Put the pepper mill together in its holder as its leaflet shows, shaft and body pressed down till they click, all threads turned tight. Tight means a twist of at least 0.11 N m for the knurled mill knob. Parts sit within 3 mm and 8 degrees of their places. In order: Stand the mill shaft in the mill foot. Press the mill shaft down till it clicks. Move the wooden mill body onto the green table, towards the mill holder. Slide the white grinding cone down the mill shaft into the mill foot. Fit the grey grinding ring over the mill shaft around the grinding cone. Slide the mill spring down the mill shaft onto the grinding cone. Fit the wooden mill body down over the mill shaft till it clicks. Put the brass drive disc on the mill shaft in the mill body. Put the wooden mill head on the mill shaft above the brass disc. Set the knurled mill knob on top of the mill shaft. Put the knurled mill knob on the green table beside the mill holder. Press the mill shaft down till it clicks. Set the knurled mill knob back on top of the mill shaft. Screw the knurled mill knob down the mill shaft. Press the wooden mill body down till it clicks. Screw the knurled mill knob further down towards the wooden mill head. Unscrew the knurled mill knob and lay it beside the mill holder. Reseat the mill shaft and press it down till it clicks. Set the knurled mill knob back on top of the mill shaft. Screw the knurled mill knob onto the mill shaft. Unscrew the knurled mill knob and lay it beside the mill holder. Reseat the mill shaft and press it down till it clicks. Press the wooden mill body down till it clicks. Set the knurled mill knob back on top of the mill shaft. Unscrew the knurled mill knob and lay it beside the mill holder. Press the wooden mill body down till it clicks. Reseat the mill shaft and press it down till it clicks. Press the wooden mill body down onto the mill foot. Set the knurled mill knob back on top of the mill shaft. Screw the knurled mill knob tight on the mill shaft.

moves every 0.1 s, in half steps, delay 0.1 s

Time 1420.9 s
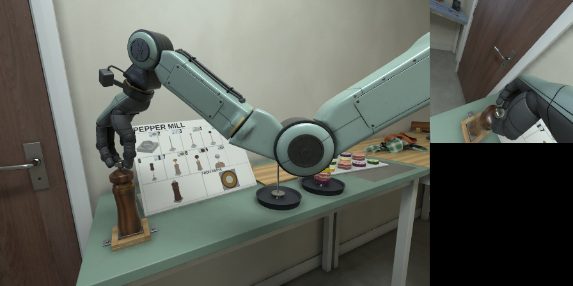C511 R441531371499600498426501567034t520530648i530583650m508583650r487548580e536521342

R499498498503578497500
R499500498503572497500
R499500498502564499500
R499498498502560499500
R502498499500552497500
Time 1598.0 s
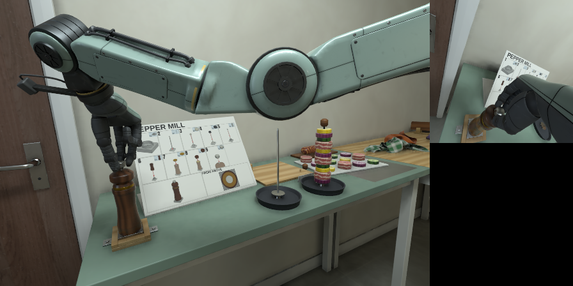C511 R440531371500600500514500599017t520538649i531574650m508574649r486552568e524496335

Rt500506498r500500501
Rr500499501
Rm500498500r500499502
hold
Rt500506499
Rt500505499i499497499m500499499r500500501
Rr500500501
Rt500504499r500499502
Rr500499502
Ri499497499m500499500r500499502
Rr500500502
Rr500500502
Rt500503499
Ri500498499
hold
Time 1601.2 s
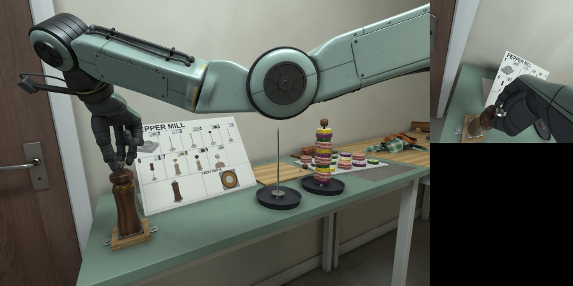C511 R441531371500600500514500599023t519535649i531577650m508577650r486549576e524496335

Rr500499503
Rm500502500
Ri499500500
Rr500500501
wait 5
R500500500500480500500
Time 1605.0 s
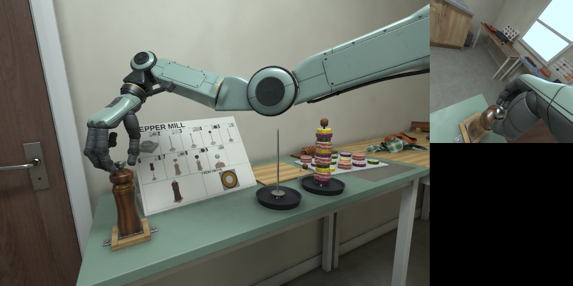C511 R441532371500600500440499420036t519529649i530584650m508584650r486548580e531497367

Rt500504499i500497499m500499500r500500498
Rt500502500m500498500r500500501
Rt500501500m500499500r500500499
Rr500500499
Rt500501500i500499500m500499500r500500497
hold
Rr500501498
Rt500499500r500500503
hold
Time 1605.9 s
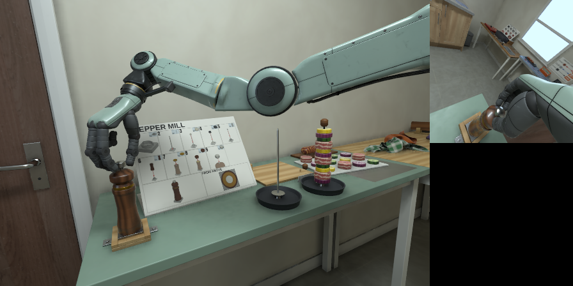C511 R441532371500600500440499420027t520534649i530579649m508580650r486549577e531497367

hold
Rt500501500i500499500m500498500
Rt500501500i500501500m500499500r500500499
Rt500500501r501500500
Rt499500500r501500500
Rt500501500r500500499
Ri500499500m500499500r499500500
Rt500502500i500501501
Ri500501500r500500499
hold
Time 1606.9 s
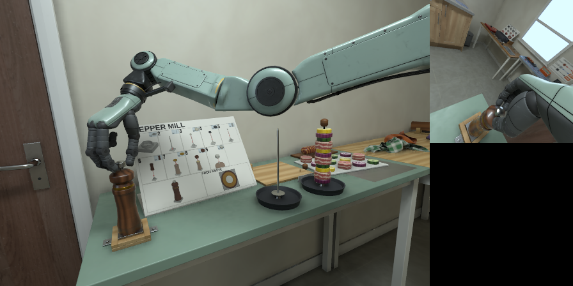C511 R441532371500600500440499420025t519535649i530580650m508578650r486548579e531497367

Rt500499500i500497500r500500501
hold
Rt500501500i500499500m500498500
Ri500497500
Ri500499500m501500500r500500499
Ri501500500m500500501r500500499
Ri500499500m500500501r500500499
Rm500499500r500500501
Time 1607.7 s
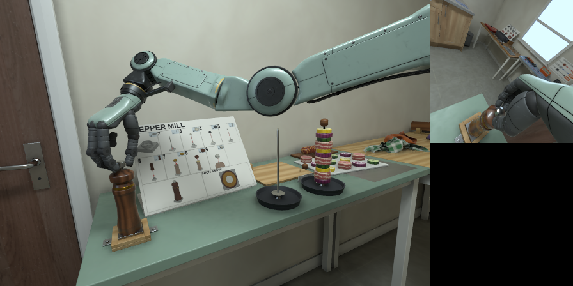C511 R441532371500600500440499420022t520536649i531578650m508577650r486548579e531497367

Rr500500501
hold
hold
Rt500502500m500499500
Ri500499500r500500499
Rr500500498
Rm500499500
Ri500499500
Rr500500499
hold
hold
hold
Rt500502499
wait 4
Rm500498499
Rt500503499r500500499
hold
Rt500503500r500501498
Ri500499500
hold
hold
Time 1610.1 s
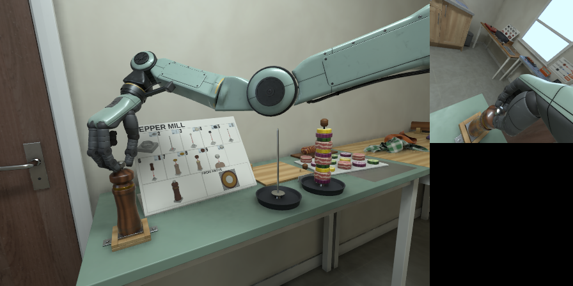C511 R441532371500600500440499420018t520538649i531574650m509575650r486549575e531497367

hold
Rt500504499i500498499
Rr500500499
R500498500t500505499i500498499m499497499r500500498
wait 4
R500496500t501507498i499497499m500497499r500500499
Rm500496499r500501497
hold
R500496500t501508498i500496499r500501497
Rr500501497
hold
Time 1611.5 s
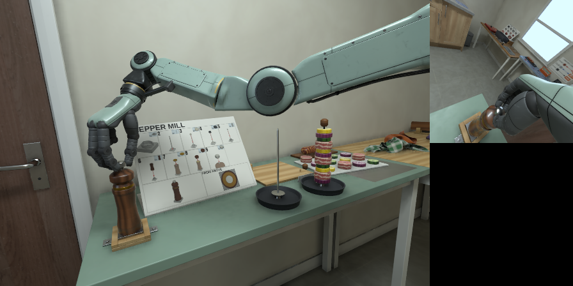C511 R441531372500600500440499420017t520538649i531574650m508574650r486550570e531496367

Ri499496499m500496498r500501498
hold
Rt500510497m500495498
R500494500t501515495i499493498m500493497
Rt501516495
R502492499
hold
R502490499500502500500
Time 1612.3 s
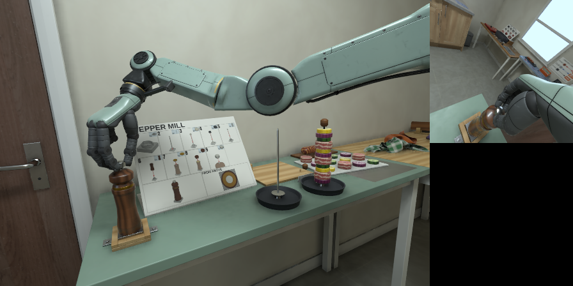C511 R440531372500600499440499420016t520539648i531574650m508574650r486552568e531496367

R500490500500508500500
R502490499500522500500
R503492500500538500500
R503494500500552500500
R503494497500560500500
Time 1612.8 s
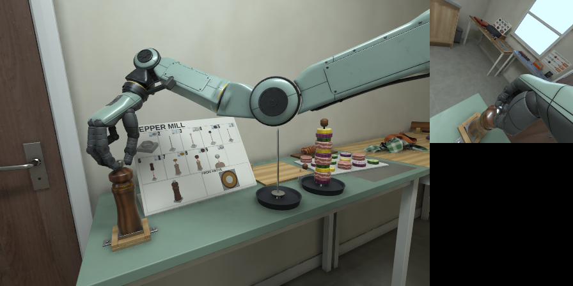C511 R440531372500600499424500435016t519539648i531574650m508574650r486552568e535507364

R502494496502564499500
R500494497502570499500
R502494499502578499500
R502494499502584499500
R502494499503586500500
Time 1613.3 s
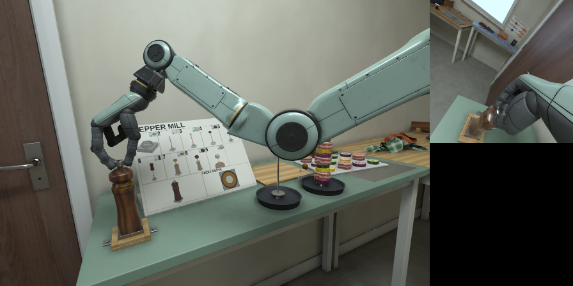C511 R441531371500600499400500499016t519539648i531574650m508574650r486552568e539521354

R502494499503586500500
R500494497502586499500
R500494497502586499500
R502494499503584497500
R500492500503584497500
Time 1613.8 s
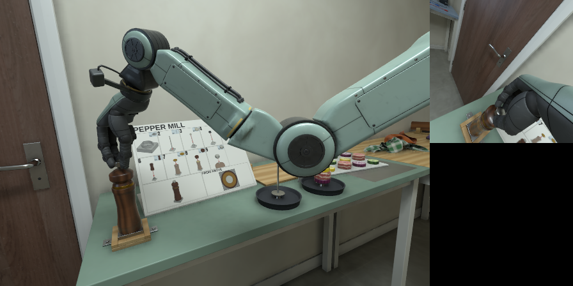C511 R441531371499600498432501573016t519539648i531573650m508574650r486552568e535520341

R499492498503578497500
R502492499503566497500
R502492499502560499500
R502492499502558499500
R502492499502550499500
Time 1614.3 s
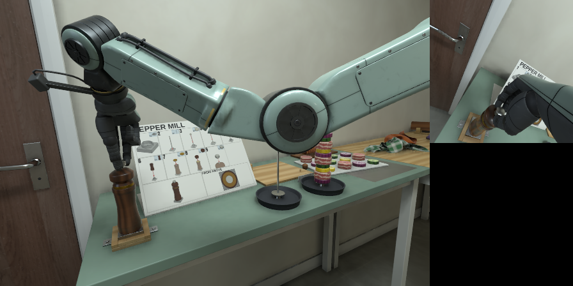C511 R440531371499600500493500600016t519539648i531574650m508574650r486552568e526503335

R502492499500542500500
R503492500500528500500
R503492500500512500500
hold
hold
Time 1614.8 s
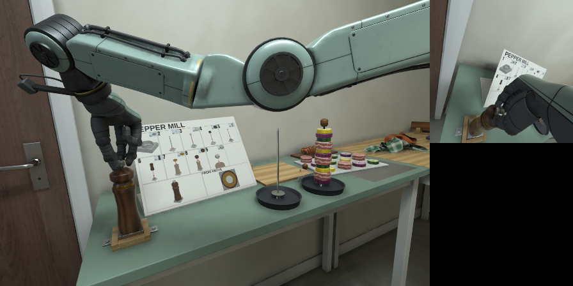C511 R440531371500600500520500598016t519539648i531574650m508574650r486552568e523492335

hold
R503496500500496500500
R503496500500492500500t502515496i498492498
R502496499500492500500
R502496499500494500500
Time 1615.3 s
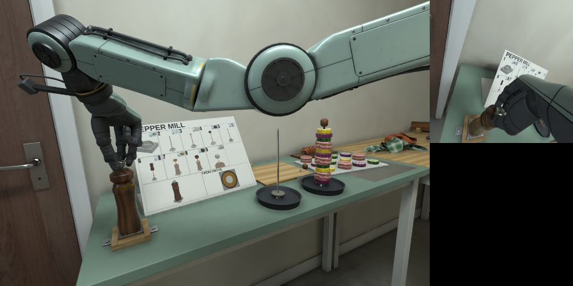C511 R440531371500600500516500599016t520539649i531574650m508574650r486552568e523495335

R502498499500496500500
hold
R501496502
hold
hold
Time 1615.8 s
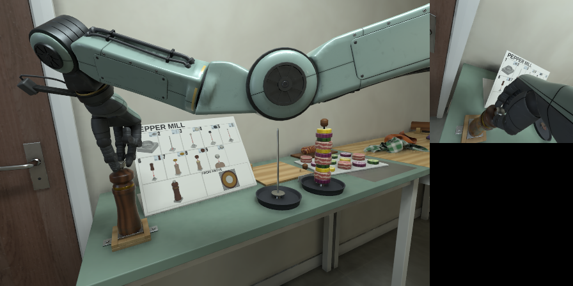C511 R440531371500600500514500599016t520539649i530574650m508574650r486552568e524496335

hold
hold
hold
hold
R502496499
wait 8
Rt501513496i499493497
Rt501511497i499494498m500494498
hold
Rt501510497m500495498
Ri499495498
Rt500509497
hold
Ri499495499m500496498
Rt500509498i499496499
Rt500508498
Rt500507499m500497499
Ri500497499
Rt500506498r500499501
Rt500506498
Rr500499502
hold
hold
Rt500505499i499498500m499498499r500500501
Rt500504499r500500502
Rr500499502
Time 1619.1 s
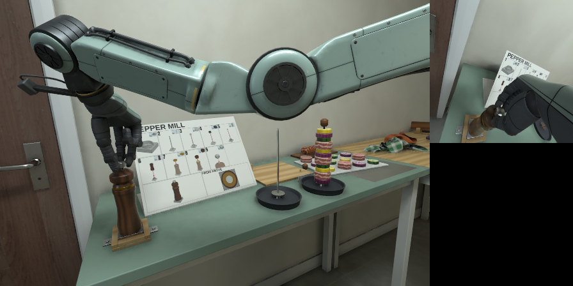C511 R440531371500600500514500599018t520537649i530574650m508574650r486550571e524496335

Ri500498499m500498499r500499502
Rt500503499r500499502
Rr500500502
Rr500500502
hold
Ri500499500
Rm500499500r500500501
Rt500503500
Rr500499502
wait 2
Rt500502499i500499499
Rt500501500i500499500m500499500
Rt500499500i500501500m500501500
hold
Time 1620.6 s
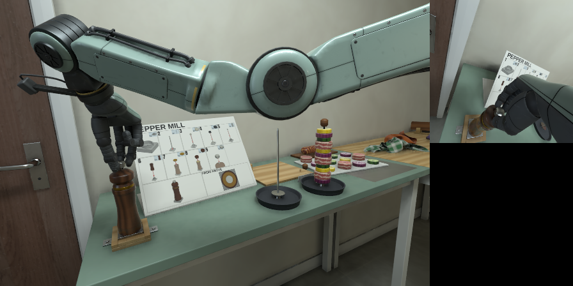C511 R440531371500600500514500599019t519536649i531575650m508575651r486549576e524496335

Rt500499500i500501500m500502500
Rt500499500i500502500
Rt500497500i500504500m500503500
Rt500494500i500506500m500506500r500500501
Rt500493499i500507500m500507499r500500502
Rr500500503
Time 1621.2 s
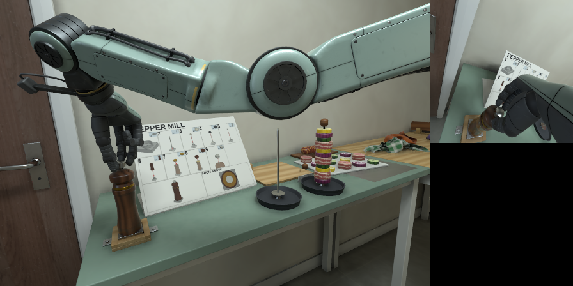C511 R440531371500600500514500599030t519532649i531580650m508580651r486548577e524496335

hold
hold
hold
Rt500501500
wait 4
R500500500500480500500
R500500500500460500500
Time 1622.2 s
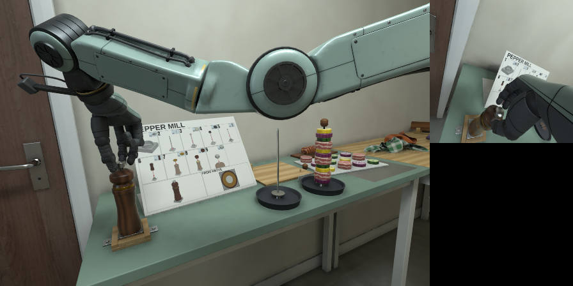C511 R440531371500600500508500600036t519529648i531584650m508584650r486548579e525498335

R503502500500448500500
R501502502500440500500
R501502502500436500500
R503502500500432500500
R503502500498424501500
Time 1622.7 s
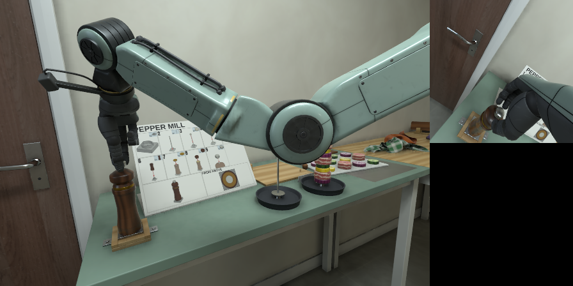C511 R441531371500600501452500587036t519529648i531584650m508584650r486548579e533517338

R501502502497420500500
R500500503499418498500
R500500503498416501500
R501500502498416501500
R501502502497416500500
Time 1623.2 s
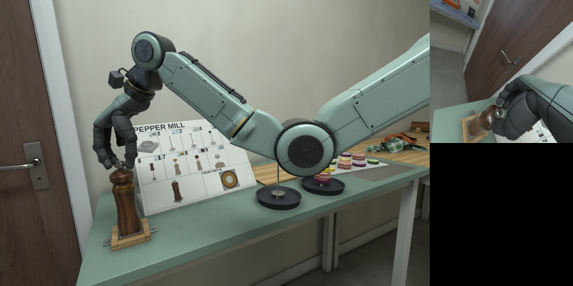C511 R441531371500600501403500526036t519529648i531584650m508584650r486549579e539523350

R498502501497418500500
R498502501496420501500
R500500503496422501500
R501500502497428500500
R500500500497434500500
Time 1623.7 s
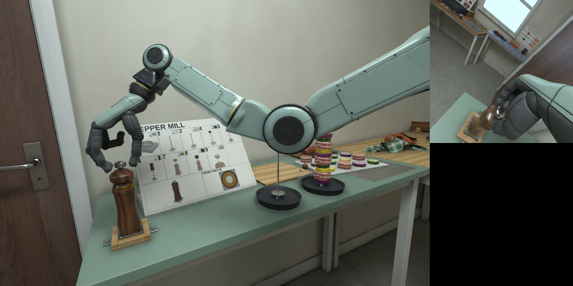C511 R441532371500600501412500452036t519529648i531584650m508584650r486549579e537513362

R500500500497440500500
R501498502499446498500
R500498500500460500500
R500498500498482501500
hold
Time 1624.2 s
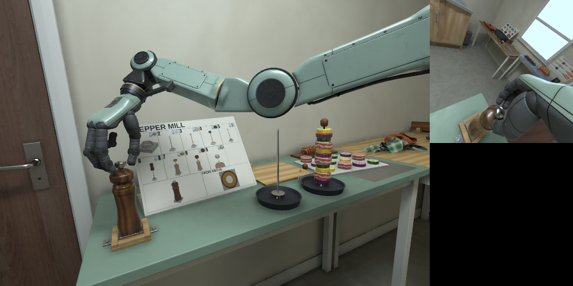C511 R440532371500600500440500420036t519529648i531584650m508584650r486549579e532498366

hold
hold
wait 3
Rt500502500i500496500m500497500
Rt500501500i500499500m500499500
Rt500502500i499498500m500499500r500500499
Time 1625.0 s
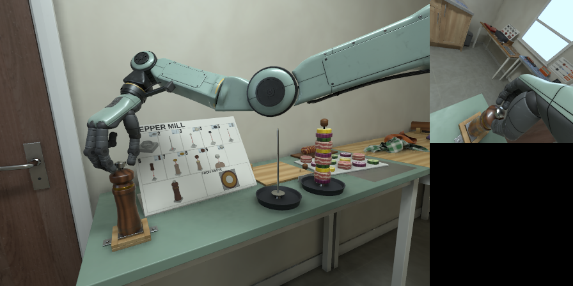C511 R440532371500600500440499420033t519531648i531582650m508582650r486549579e532497367

Ri500498500m500498500r500500501
Rt500500501i500498500m500499500
Rt500501500i500498500m500499500r500500499
Rm500499500r501500500
Rt500503500i500498500r500500499
Rt500502500r500500499
Rt500499500i500500499r500500501
Rt499500500i500501500r500500501
Rt499500500
Rt500501500
hold
hold
hold
R501500502
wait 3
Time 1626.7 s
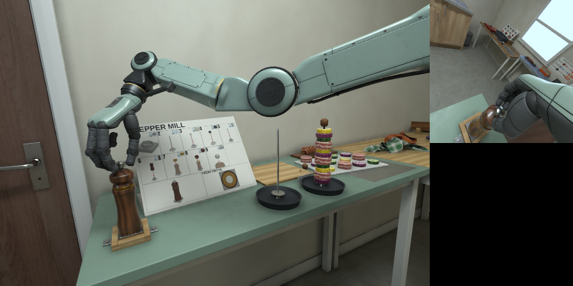C511 R441532372500600500440499420028t519533649i531579650m508580650r487549580e532497367

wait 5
Ri500499500
Rt500501500r500500499
Ri500498500m500499500r499500500
Rr500500499
Rt500501500
Rr500500501
Rm500499500r500500501
hold
hold
Rt500502500i500499500m500498500
Rt500501500m501500500r500500499
Ri500499500m500499500r500499500
Rt500501500i500499500r500500499
Rm500499500r500500501
hold
hold
Rt500501500i500499500m500499500
Rr500500499
Rr500500498
Rt500501500i500499500
hold
Rr500500499
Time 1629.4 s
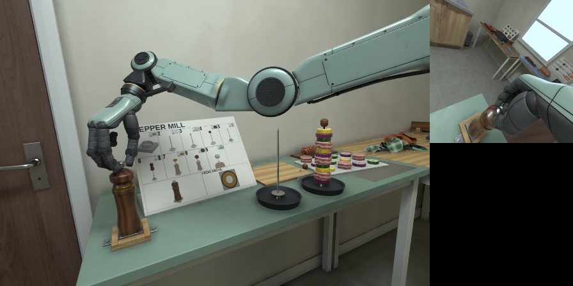C511 R441532372500600500440499420020t520537649i531575651m508576650r487548578e532497367

Ri500498500
Rt500501500
Rt500502500m500499500
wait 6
Rt500502499r500500499
Rt500504499i499497499m500498500
Rr500501498
hold
hold
hold
Rt500505499i500497499m500498499r500500499
Rr500500498
R500498500
hold
hold
hold
hold
R500498500
hold
R500496500
hold
hold
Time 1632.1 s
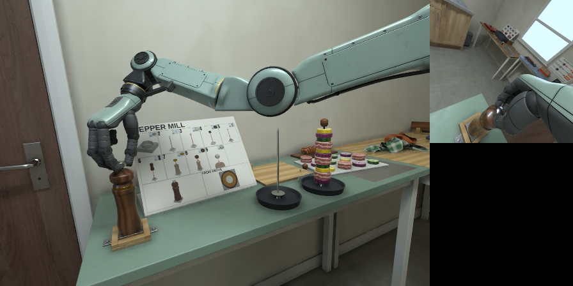C511 R441532372500600500440499420018t520538649i531574650m508575650r486549574e532497367

Rt501507498i499496499m500498499r500500499
R500496500t501509498i499495499m499497499r500501497
R500494500
Rm500496499r500501497
Rr500501497
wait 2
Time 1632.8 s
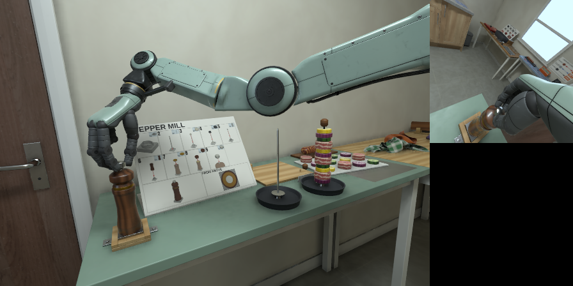C511 R440531372500600499440499420017t520538649i531574650m508574650r486551569e531497367

Rt501513496i499493497m499495497
R500494500t501516495i499491497m499493497
R501492502t501517495r500501499
R503490500
R502490499m500493497
R502490499500506500500
R502490499500522500500
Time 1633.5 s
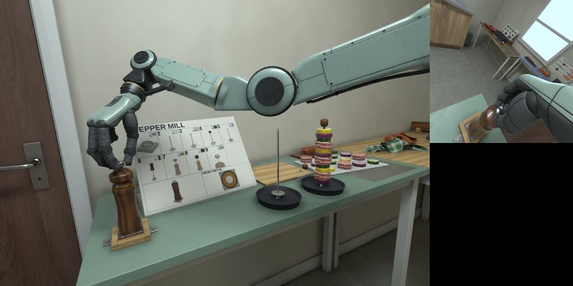C511 R440531372500600499439499421016t520539649i531574650m508574650r486552567e532497367

R502492499500538500500
R503494497500552500500
R503494497500562500500
R503494497502564499500
R503494497502570499500
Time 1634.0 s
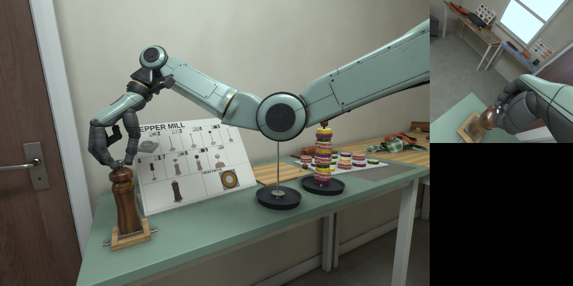C511 R441531372500600499410500456015t519539649i531573650m508574650r486552567e537514361

R502494499500578500500
R500494497500582500500
R500494497502584499500
R500494497503586497500
R500494497503588497500
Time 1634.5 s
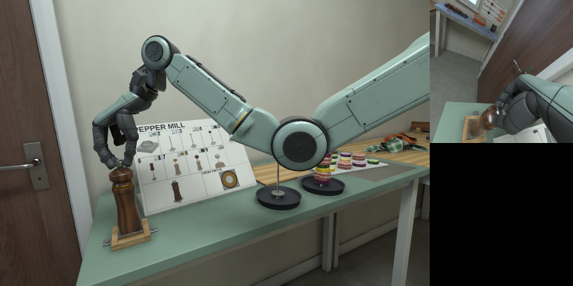C511 R441531371500600498403500523015t519539649i531573650m508574650r486552567e539523351

R500494497503586500500t503516495i498491497m500492497
R502494499503584500500
R502492499503584497500
R500492497503578497500
R500492497503568497500
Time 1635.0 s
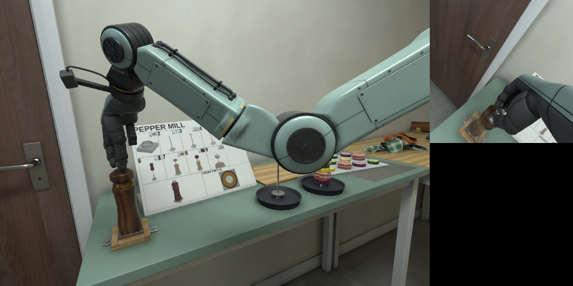C511 R441531371499600499458501591016t519539649i531573650m508574650r486552567e532514337

R502492499500560497500
R500492500502556499500
R500492500502550499500
R502492499500544500500
R503492500500528500500
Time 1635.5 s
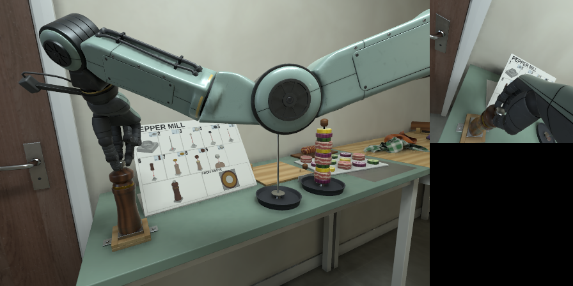C511 R440531371500600500507500600016t519539649i531573650m508574650r486552567e525499335

R503492500500510500500
R503492500500502500500
Rt504516495
hold
hold
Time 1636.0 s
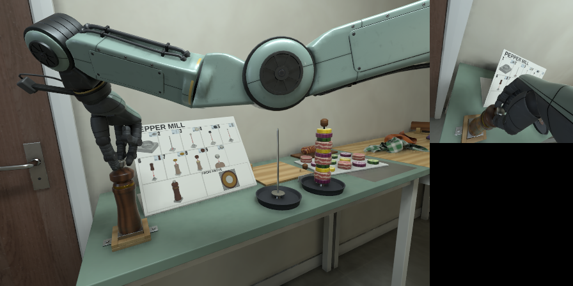C511 R440531371500600500520500598016t520539649i531573650m508574650r486552567e523492335

hold
R502496499500496500500
R502496499500492500500
R502496499500492500500
R503496500500494500500
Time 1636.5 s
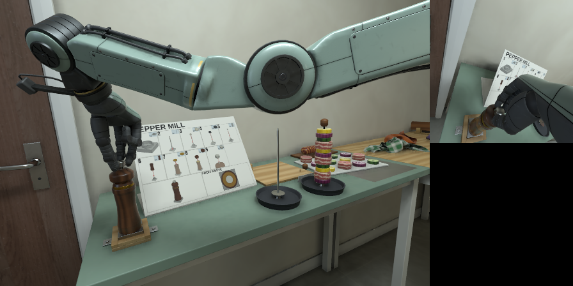C511 R440531371500600500517500599016t521539649i531573650m508574650r486552567e523494335

R503498500
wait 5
Rt501516495
hold
hold
Rt501514496i498492498m499494498
Rt501513496m500495498
Rt501512497
Ri499492498m500495498
Rt500511497i499493498
Rm500496498
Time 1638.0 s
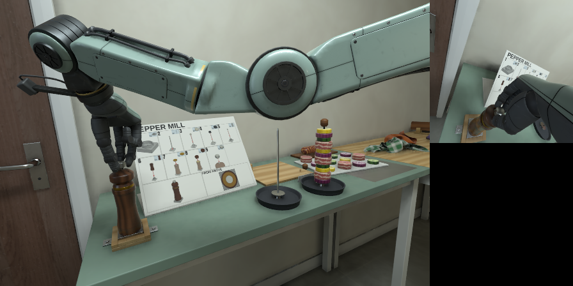C511 R440531371500600500514500599016t520538649i531574651m509574650r486552567e524495335

hold
Rt500511497
Rt500510497
Rt500509498i499494498m500497499
Rt500508498i499495498
Rr500499501
Rt500508498
Rt500507498
Rm500498499r500500501
hold
Rr500499502
Ri499496499
Rt500506498r500499502
hold
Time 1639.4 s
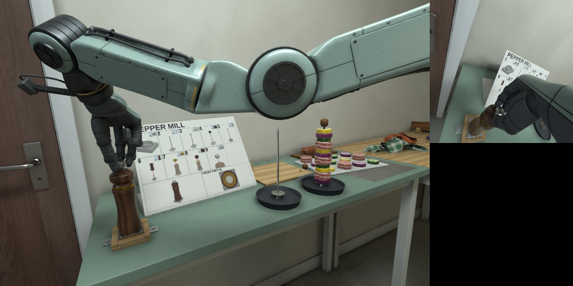C511 R440531371500600500514500599017t520538649i531574650m509574650r486550571e524495335

Rt500505499i499496499r500500502
hold
Rt500505499r500499502
Rm500498499r500499502
Ri499497499
hold
Rt500504499r500500501
Rm500499500
Rr500500501
Rr500500501
Rt500503499r500500502
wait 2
Rt500502500i500499500m500499500
Rt500501500i500501500m500501500r500500499
Rt500499500
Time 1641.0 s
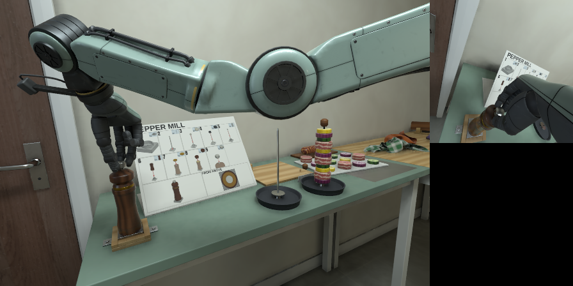C511 R440531371500600500514500599018t520537649i531574651m509575651r486549577e524495335

Ri500501500
R500500500t500499500m500501500
Rt500499500i500501500m500502500
Rt500495500i500505500m500505500
Rt500493499i500507499m500507499r500500502
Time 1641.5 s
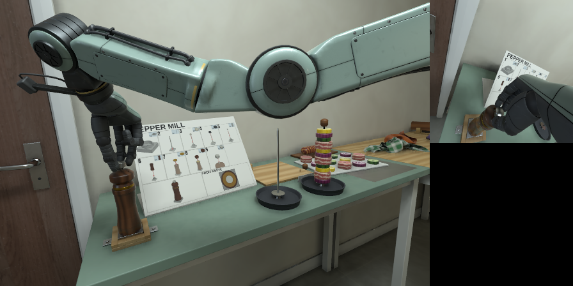C511 R440531371500600500514500599022t520536649i531577651m509577651r486549576e523495335

Rt500493499i500507499r500499503
Rt500496500
Ri500501500r500500502
hold
Rr500500501
Rm499500500
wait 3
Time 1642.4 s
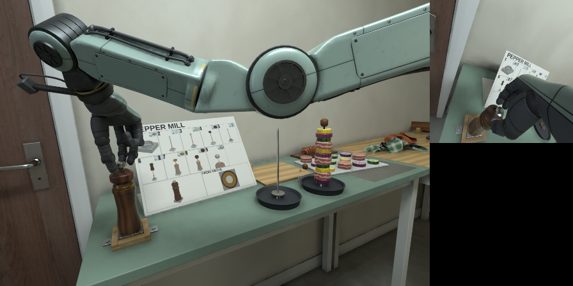C511 R441531371500600500514500599037t520528649i531583650m508584650r487548580e523495335

hold
R500500500498480501500
R500500500498458501500
R503500500500448500500
R501500502500442500500
R501502502500438500500
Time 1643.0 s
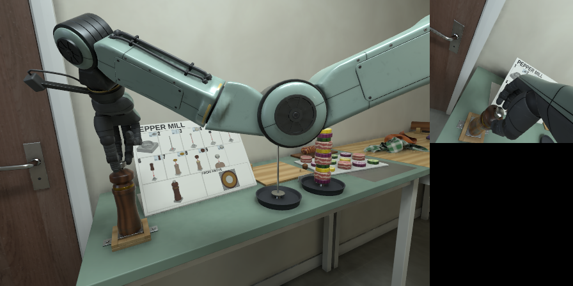C511 R441531371500600500482501598037t520528649i531583650m508584650r487548580e528506335

R503502500500430500500
R503502500500424500500
R501502502498420501500
R500502503498416501500
R500502503498412501500
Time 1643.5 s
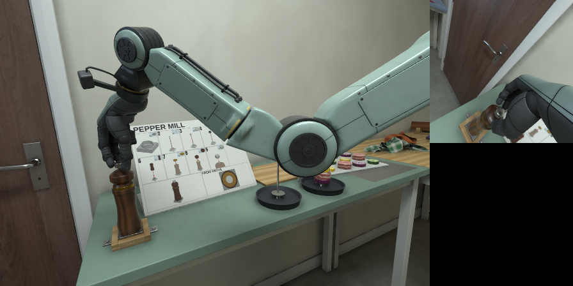C511 R441531371500600501417500555036t520528649i531583650m508584650r487548580e538523345

R501500502498414501500
R501500502497416500500
R500500503497418500500
R500500503497418500500
R500502503497424500500
